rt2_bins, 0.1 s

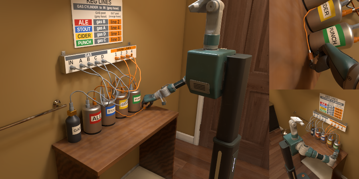R 654 -202 21, 51 -14 -85, 56 81 19, 12, tips 16 28 125, 15 67 126, 6 43 74, -10 40 66, -21 39 59. Base. Camera -442 1031 727, 67 -67 -32, -71 -71 1

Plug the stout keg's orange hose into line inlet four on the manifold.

0 124 128 128 122 130 115 222 128 128 128 128 128 128 128 128 128 128 128 128 128 128 128 128 128 128
